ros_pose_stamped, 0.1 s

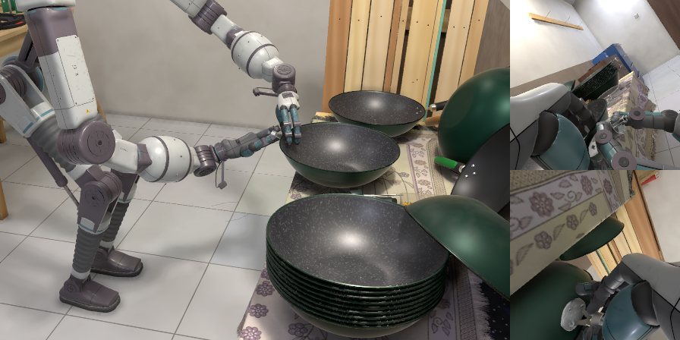R 624 94 639, 80 -29 52, 34 94 -1, 17, tips 21 39 153, 30 75 154, 6 78 154. L 672 106 630, 22 -48 -85, -29 80 -53, 47, tips 24 -33 153, 30 -102 154, 5 -97 157. Base. Camera 923 -1478 1347, -20 87 -46, 97 23 2
right_pose: {position: {x: 0.6239, y: 0.0937, z: 0.6390}, orientation: {x: 0.079, y: 0.483, z: -0.155, w: 0.858}}
right_gripper: {position: 0.0166}
right_thumb: {thumb_x: 0.0214, thumb_y: 0.0392, thumb_z: 0.1525}
right_index: {index_x: 0.0299, index_y: 0.0749, index_z: 0.1540}
right_middle: {middle_x: 0.0056, middle_y: 0.0775, middle_z: 0.1540}
left_pose: {position: {x: 0.6724, y: 0.1057, z: 0.6304}, orientation: {x: -0.173, y: 0.946, z: -0.266, w: 0.067}}
left_gripper: {position: 0.0468}
left_thumb: {thumb_x: 0.0242, thumb_y: -0.0325, thumb_z: 0.1534}
left_index: {index_x: 0.0298, index_y: -0.1023, index_z: 0.1544}
left_middle: {middle_x: 0.0047, middle_y: -0.0971, middle_z: 0.1569}
base: {forward: 0.0000, left: 0.0000, turn_left: 0.000}

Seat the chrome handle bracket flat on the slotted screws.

right_pose: {position: {x: 0.6240, y: 0.0937, z: 0.6393}, orientation: {x: 0.079, y: 0.483, z: -0.154, w: 0.858}}
right_gripper: {position: 0.0016}
right_thumb: {thumb_x: 0.0220, thumb_y: 0.0542, thumb_z: 0.1479}
right_index: {index_x: 0.0296, index_y: 0.0681, index_z: 0.1516}
right_middle: {middle_x: 0.0063, middle_y: 0.0679, middle_z: 0.1494}
left_pose: {position: {x: 0.6724, y: 0.1057, z: 0.6305}, orientation: {x: -0.173, y: 0.946, z: -0.266, w: 0.067}}
left_gripper: {position: 0.0387}
left_thumb: {thumb_x: 0.0252, thumb_y: -0.0405, thumb_z: 0.1524}
left_index: {index_x: 0.0299, index_y: -0.1018, index_z: 0.1544}
left_middle: {middle_x: 0.0047, middle_y: -0.0941, middle_z: 0.1579}
base: {forward: -0.0001, left: 0.0000, turn_left: 0.000}
